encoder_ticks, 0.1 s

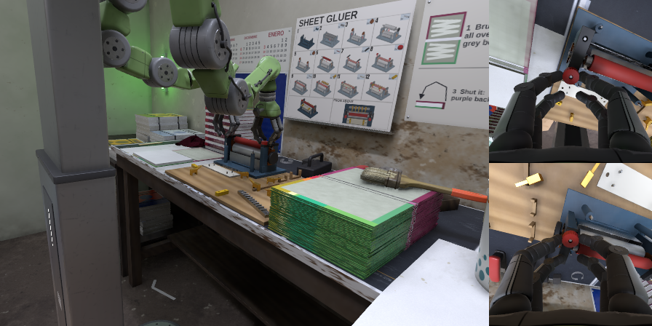R joints -26 13 25 75 132 131 48, 534 24 999, 15 6 -99, -34 94 0, 22, tips 18 -19 147, 18 20 147, -18 18 146, -18 -18 146. L joints 5 -17 77 42 134 128 -121, 498 237 997, 0 0 -100, 33 -94 0, 21, tips 18 18 147, 18 -18 147, -18 -16 147, -18 17 147. Torso joints 848. Base. Camera -251 -766 1185, 63 74 -25, 77 -64 5
1754,2198,2330,2905,3547,3541,2597,22,18,-19,147,18,20,147,-18,18,146,-18,-18,146,2102,1852,2925,2529,3575,3500,671,21,18,18,147,18,-18,147,-18,-16,147,-18,17,147,848,0,0,2048

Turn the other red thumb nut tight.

1751,2198,2328,2905,3544,3538,2607,24,18,-20,147,18,20,146,-18,15,147,-18,-14,147,2103,1852,2925,2528,3577,3498,665,4,18,5,141,18,0,139,-18,1,139,-18,0,139,847,0,0,2048
